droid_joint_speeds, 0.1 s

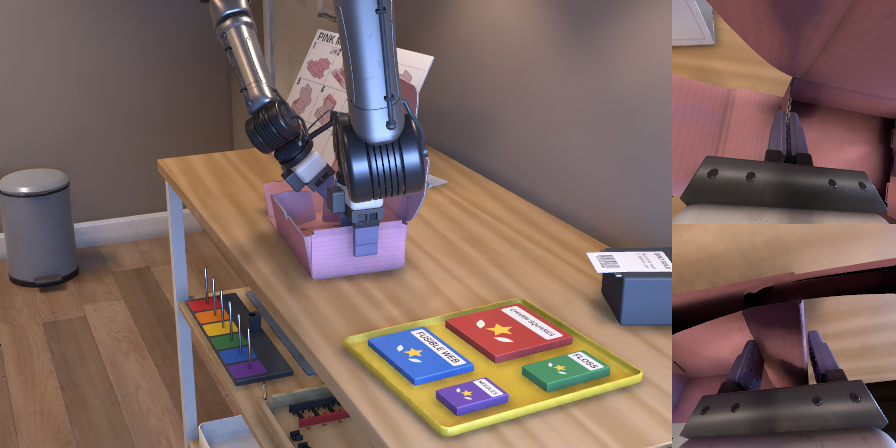R joints 8 -1 -75 82 7 -84 77, 195 112 50, 0 1 -100, -6 -100 -1, 56. L joints 16 59 -98 107 -38 -54 -65, 232 316 63, 63 -3 -77, -5 -100 0, 2. Torso joints 673. Base. Camera -397 -1339 645, 34 88 -34, 93 -36 -1

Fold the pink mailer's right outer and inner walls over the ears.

[-0.02, 0.05, 0.00, -0.06, 0.01, 0.11, -0.04, 0.64, 0.00, -0.02, 0.00, 0.00, 0.00, -0.01, 0.00, 1.00, -0.001, 0.000, 0.000, 0.00]
